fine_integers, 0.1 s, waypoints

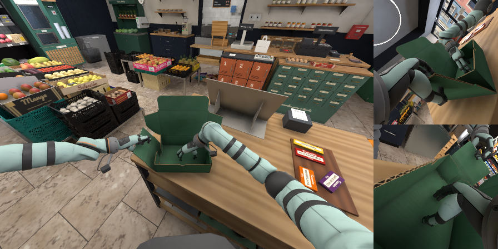R 470 -33 875, 1 1 -100, 1 100 1, 55, tips 12 6 105, 19 74 106, 3 73 105. L 474 151 976, 26 -51 -82, -38 73 -57, 23, tips 14 -14 91, 13 -63 91, 5 -37 62. Base. Camera 122 -4 1418, 74 -5 -67, -6 -100 1
46958,-3346,87500,134,31335,100,5486,1216,622,10475,1852,7388,10596,350,7347,10544,47357,15082,97626,-6823,27860,-8720,2350,1356,-1430,9065,1347,-6349,9117,541,-3731,6232,0,0,0

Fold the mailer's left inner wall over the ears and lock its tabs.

46839,-3315,86841,249,31375,117,5116,1207,1050,10510,1759,7313,10571,397,7447,10593,49285,13288,98243,-5693,28331,-8880,2122,1388,-1696,8975,1310,-6358,9116,537,-3640,6322,-21,89,-6
